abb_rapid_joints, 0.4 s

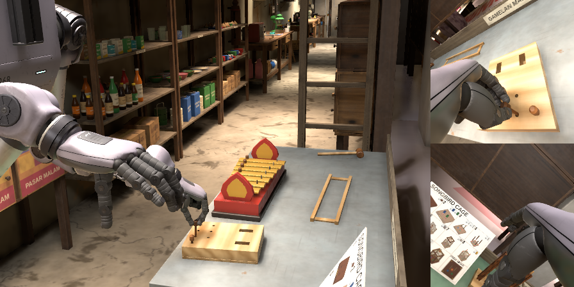R joints 11 27 132 23 -80 11, 522 -326 439, 36 1 -93, 92 14 36, 96, tips 15 -12 123, 26 105 124, 5 106 125, -16 106 122, -40 102 103. L joints -23 3 105 -21 -52 42, 340 339 91, 0 0 -100, -85 -52 0, 5, tips 15 -37 124, 22 -59 125, 5 -55 126, -12 -42 57, -27 -39 53. Torso joints 638. Base. Camera 834 -909 728, -31 91 -29, 95 31 -3
T_ROB_R: MoveAbsJ [10.8,27.3,131.7,23.5,-80.3,11.1], vmax, fine, tool0;
T_ROB_R: g_MoveTo 96.0;
T_ROB_R: Set_thumb [15.0,-12.1,123.1];
T_ROB_R: Set_index [25.9,105.4,124.4];
T_ROB_R: Set_middle [5.0,106.3,125.3];
T_ROB_R: Set_ring [-16.1,106.2,121.7];
T_ROB_R: Set_little [-39.7,102.0,103.2];
T_ROB_L: MoveAbsJ [-22.6,3.3,105.1,-20.9,-52.3,41.9], vmax, fine, tool0;
T_ROB_L: g_MoveTo 4.8;
T_ROB_L: Set_thumb [15.3,-37.3,124.1];
T_ROB_L: Set_index [21.5,-59.0,124.9];
T_ROB_L: Set_middle [5.0,-55.1,125.7];
T_ROB_L: Set_ring [-11.6,-41.6,56.8];
T_ROB_L: Set_little [-27.4,-38.6,52.7];
Set_torso [637.6];
Set_base [0.0,0.0,0.0];

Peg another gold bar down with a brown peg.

T_ROB_R: MoveAbsJ [10.9,27.1,131.7,23.3,-80.4,11.0], vmax, fine, tool0;
T_ROB_R: Set_thumb [15.0,-12.0,123.1];
T_ROB_L: MoveAbsJ [-23.3,12.0,119.1,-13.3,-67.2,43.1], vmax, fine, tool0;
T_ROB_L: g_MoveTo 0.0;
T_ROB_L: Set_thumb [16.1,-54.2,117.9];
T_ROB_L: Set_index [20.5,-48.8,121.9];
T_ROB_L: Set_middle [5.0,-47.6,122.3];
T_ROB_L: Set_ring [-11.6,-42.6,55.8];
T_ROB_L: Set_little [-27.3,-39.4,51.1];
Set_base [-0.2,0.2,0.0];
